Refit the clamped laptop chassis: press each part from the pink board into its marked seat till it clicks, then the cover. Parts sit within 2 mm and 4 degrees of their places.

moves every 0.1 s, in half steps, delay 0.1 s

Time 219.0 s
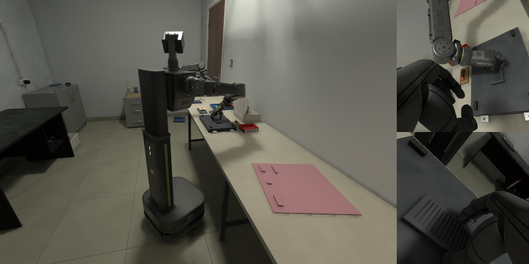C524 R540632611500600500402500479043t513511604i520567605m506567605r492535547l482535543e566559551 L520576658500600500434500576005t515473591i515448592m505464562r492467555l482467550e434542670

R500498498
hold
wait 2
R500498498
hold
hold
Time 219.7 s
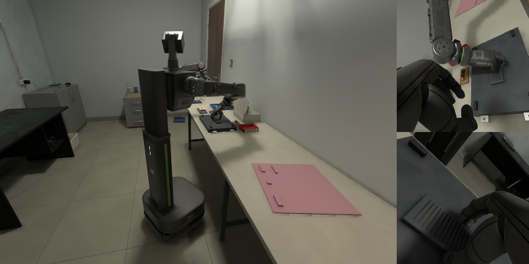C524 R540631610500600500402500479043t513511604i520567606m506567605r491536547l482535543e566559550 L520576658500600500434500576005t515473591i515448592m505464562r492467555l482467550e434542670

hold
R500498498
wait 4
Rt500509499i499495499m500495499
Rt501500500i500499500m500499500
Rt500499500i500501500m500501500
Rt500499500i500502500m500502500
Rt500498500i500502500m500502500
Rt500498500i500502500m500502500
Rt500498500
Rr500499502l500499502
R500488498r501497503l500499504e499490506
R500468500r500499505e501468506
R500434500t500496500i500505500m500505500r500499503e505450505
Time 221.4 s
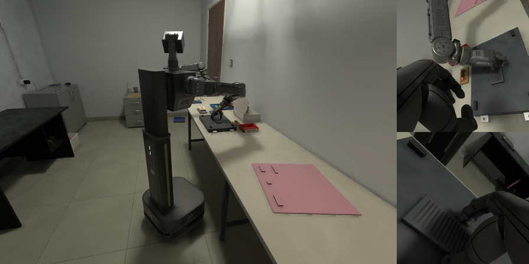C524 R540631611500600500402500479050t513507604i520570606m506571605r492534549l481534545e566559550 L520576658500600500434500576005t515473591i515448592m505464562r492467555l483467550e434542670

R498396500r500500502l501499503e509428494
R500366498r500500502e506410490
R500350498l501499502e503400489
R499360496r500500502l500500502
R497386497498500500500r500500502
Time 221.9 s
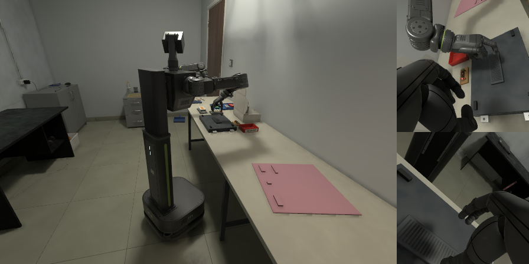C524 R540605611500600501402501479059t513504605i520575606m506575605r492534553l482533549e568540548 L520576658500600500434500576005t515473591i515448592m505464562r492467555l482467550e434542670

R499422496
R500456498
Rr500500501
hold
hold
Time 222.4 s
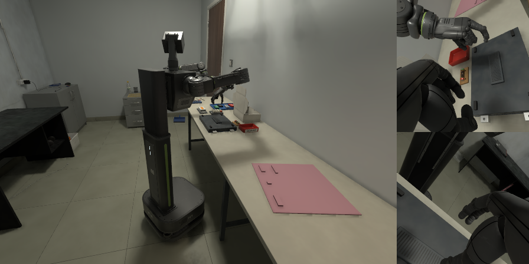C524 R540595611500600500402500479059t513503604i520575606m506575605r492534556l482533550e568535547 L520576658500600500434500576005t515473591i515448592m505464562r492467555l483467550e434542670

hold
hold
R499500496
R501500494
hold
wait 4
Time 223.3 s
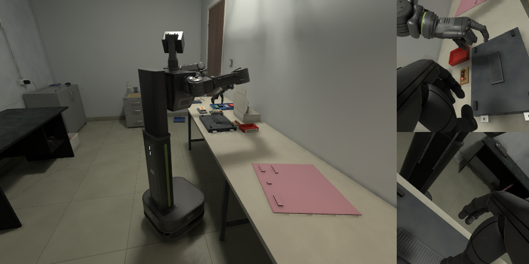C524 R540595610500600500402500479059t513503604i520575606m506575605r492534556l482533550e568535547 L520576658500600500434500576005t515473591i515448592m505464562r492467555l482467550e434542670

hold
hold
hold
hold
hold
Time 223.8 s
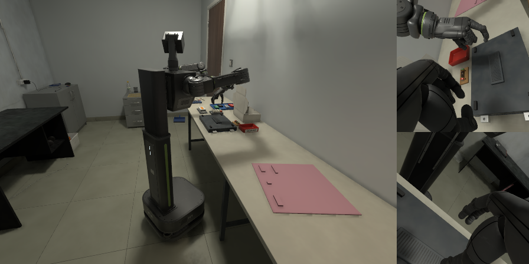C524 R540595610500600500402500479059t513503604i520575606m506575605r492534556l482533550e568535547 L520576658500600500434500576005t515473591i515448592m505464562r492467555l482467550e434542670

done
